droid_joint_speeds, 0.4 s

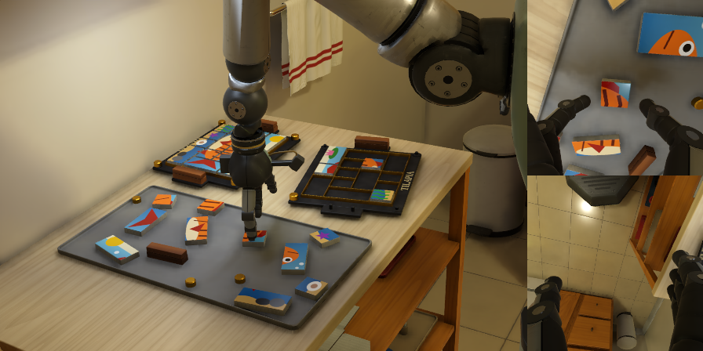R joints 129 0 -109 107 -59 32 109, 404 72 1057, 0 0 -100, 0 100 0, 126, tips 0 -75 145, 23 74 147, 0 74 147, -23 74 147. L joints 14 132 -74 126 -25 8 105, 166 578 900, 1 0 -100, -99 -12 -1, 59, tips 0 39 145, 23 -103 129, 0 -37 146, -23 -102 130. Torso joints 737. Base. Camera -1057 202 1632, 86 25 -45, 25 -97 -6

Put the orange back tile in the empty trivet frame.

[0.00, 0.00, 0.00, 0.00, 0.00, 0.00, 0.00, 0.00, 0.000, 0.000, 0.000, 0.000, 0.000, 0.000, 0.000, 0.000, 0.000, 0.000, 0.000, 0.000, -0.02, -0.18, -0.05, -0.09, 0.04, -0.08, 0.00, 0.70, 0.000, -0.029, 0.000, 0.000, 0.000, 0.000, 0.000, 0.029, 0.000, 0.000, 0.000, 0.000, 0.000, 0.000, 0.000, 0.000]
